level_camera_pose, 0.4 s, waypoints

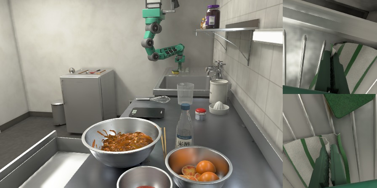R 446 435 2574, 0 100 0, -98 0 21, 6. L 497 434 2812, 0 100 0, 98 0 -20, 3. Base. Camera 1360, -1 27 96, 100 3 0
R612609894500600500402500521006 L624609953500600500598500480003 B500500500

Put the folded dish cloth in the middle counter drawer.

R633579886518598491404519520006 L646579946519598502596482479006
